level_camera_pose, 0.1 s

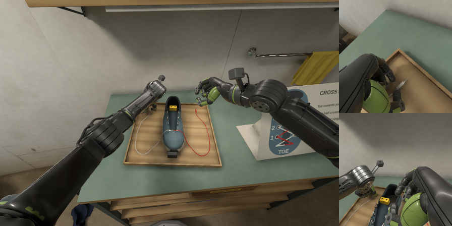R 94 325 402, -70 70 14, 3 -17 99, 7, tips 18 31 106, 18 63 108, 6 43 74, -10 40 66, -22 39 59. L -111 555 574, 18 97 17, 94 -12 -32, 7, tips 18 -31 106, 18 -63 107, 6 -44 74, -10 -40 66, -21 -39 60. Base. Camera 572, 0 71 71, 100 0 0
R524581350430570514503483599007t500500500i500500500m500500500r500500500l500500500 L472639393518597517594488468007t500500500i500500500m500500500r500500500l500500500 B500500500

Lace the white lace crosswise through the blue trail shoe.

Rr500500499 L472640394519597517594488468007i499500500m500500499r500500501
